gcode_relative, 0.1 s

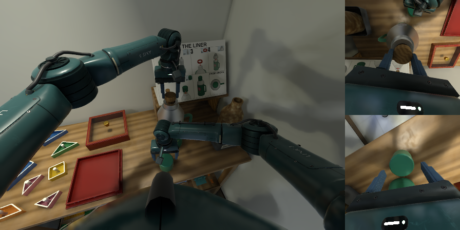R 418 10 88, 0 0 -100, -1 100 0, 94. L 567 -24 346, -1 0 -100, 1 100 0, 47. Base. Camera 111 -5 679, 71 -4 -71, -6 -100 0

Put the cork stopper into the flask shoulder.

T2 G91 G1 X0.0 Y0.3 Z-3.7 A0.0 B0.0 C0.0 S34.7
